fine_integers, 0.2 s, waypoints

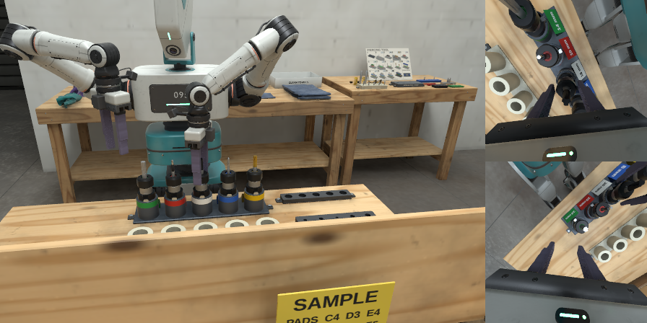R 332 -188 240, 0 0 -100, 75 66 0, 59. L 333 51 133, 0 0 -100, -94 33 0, 59. Base. Camera 1347 31 611, -91 14 -39, 14 99 1
33237,-18810,24019,-12968,-28598,-11,5905,33292,5078,13256,-18214,25581,-16,5905,0,0,0

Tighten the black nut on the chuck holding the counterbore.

33229,-18790,24047,-12974,-28604,-10,5905,33289,5092,13278,-18243,25566,-18,1905,0,2,-2
